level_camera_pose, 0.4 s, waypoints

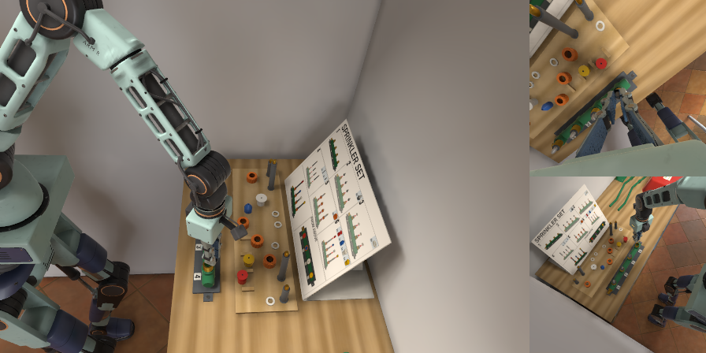R -66 789 485, 1 100 0, -39 0 -92, 11. Base. Camera 912, 6 72 69, 100 -8 0
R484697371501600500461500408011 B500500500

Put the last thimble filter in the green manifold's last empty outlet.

R480700373500600500461500408000
